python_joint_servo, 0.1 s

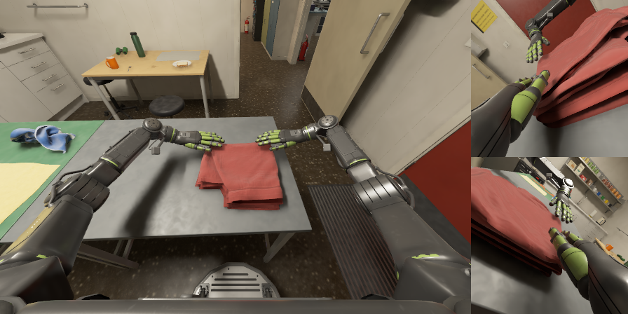R joints 57 28 -38 46 104 -84 -85, 582 -182 822, 3 36 -93, 7 93 36, 30, tips 55 104 75, 26 143 97, 5 153 102, -18 145 97, -40 123 85. L joints 59 32 -55 56 116 -69 -79, 578 143 818, 5 -36 -93, -12 93 -36, 28, tips 55 -104 74, 26 -141 100, 5 -153 101, -18 -145 97, -40 -125 83. Torso joints 361. Base. Head 0 48. Camera 103 0 1327, 67 0 -74, 0 -100 0
right.servo_j([0.987, 0.485, -0.659, 0.806, 1.808, -1.459, -1.478])
right.gripper.move(0.030)
right.move_thumb(0.055, 0.104, 0.075)
right.move_index(0.026, 0.143, 0.097)
right.move_middle(0.005, 0.153, 0.102)
right.move_ring(-0.018, 0.145, 0.097)
right.move_little(-0.040, 0.123, 0.085)
left.servo_j([1.022, 0.562, -0.959, 0.974, 2.019, -1.208, -1.385])
left.gripper.move(0.028)
left.move_thumb(0.055, -0.104, 0.074)
left.move_index(0.026, -0.141, 0.100)
left.move_middle(0.005, -0.153, 0.101)
left.move_ring(-0.018, -0.145, 0.097)
left.move_little(-0.040, -0.125, 0.083)
torso.move(0.361)
base.move(0.000, 0.000, 0.000)
head.move(0.000, 0.836)

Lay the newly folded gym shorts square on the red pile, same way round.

right.servo_j([0.987, 0.483, -0.659, 0.797, 1.807, -1.459, -1.485])
right.move_index(0.026, 0.144, 0.097)
right.move_ring(-0.018, 0.144, 0.098)
left.servo_j([1.019, 0.560, -0.959, 0.967, 2.018, -1.209, -1.391])
left.gripper.move(0.029)
left.move_thumb(0.056, -0.105, 0.074)
left.move_index(0.027, -0.144, 0.096)
left.move_ring(-0.018, -0.144, 0.097)
left.move_little(-0.040, -0.124, 0.084)
